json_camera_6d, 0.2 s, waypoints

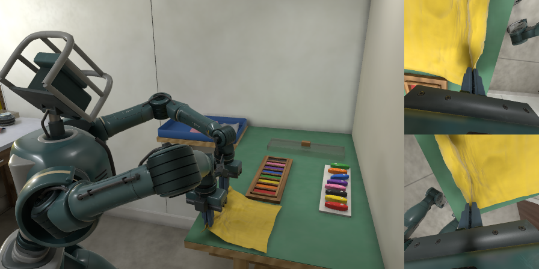R 20 261 1009, 9 87 49, 90 15 -42, 2. L 77 199 1172, 2 93 36, -91 -13 39, 2. Base. Camera 658, -3 -93 -36
{"right": {"position": [0.020, 0.261, 1.009], "rotation": [0.437, -0.478, 0.762, 0.895, 0.149, -0.420], "gripper": 0.002}, "left": {"position": [0.077, 0.199, 1.172], "rotation": [-0.412, 0.339, -0.846, -0.911, -0.131, 0.391], "gripper": 0.002}, "base": [0.000, 0.000, 0.000]}

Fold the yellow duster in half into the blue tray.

{"right": {"position": [0.027, 0.241, 0.998], "rotation": [0.437, -0.469, 0.767, 0.896, 0.154, -0.416], "gripper": 0.000}, "left": {"position": [0.083, 0.178, 1.162], "rotation": [-0.412, 0.341, -0.845, -0.911, -0.132, 0.391], "gripper": 0.005}, "base": [0.000, 0.000, 0.000]}
